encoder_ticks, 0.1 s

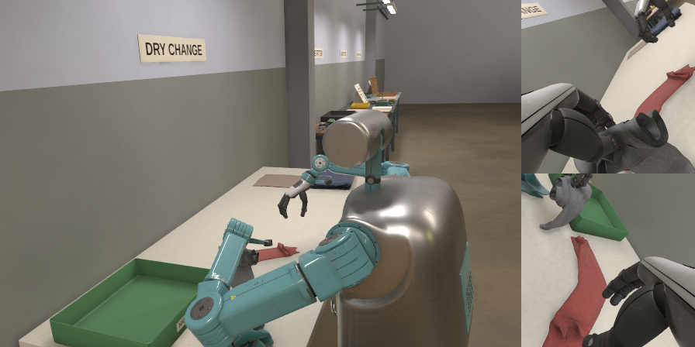R joints 65 80 -49 102 104 -61 -29, 498 -371 965, 5 5 -100, 70 71 7, 54, tips 15 12 125, 21 81 126, 4 81 126. L joints 69 33 -62 118 44 -55 29, 513 -8 963, 25 -29 -92, -59 70 -39, 4, tips 15 -46 123, 22 -64 124, 4 -67 125. Torso joints 248. Base. Camera -170 957 1539, 50 -82 -26, -86 -51 -5
2788,2953,1493,3211,3231,1357,1719,54,15,12,125,21,81,126,4,81,126,2829,2421,1341,3387,2543,1418,2378,4,15,-46,123,22,-64,124,4,-67,125,248,0,0,2048

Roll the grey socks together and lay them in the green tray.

2788,2953,1493,3211,3230,1356,1720,54,15,12,125,21,82,126,4,81,126,2814,2454,1372,3414,2494,1380,2439,0,18,-68,111,21,-49,119,5,-59,122,248,0,0,2048
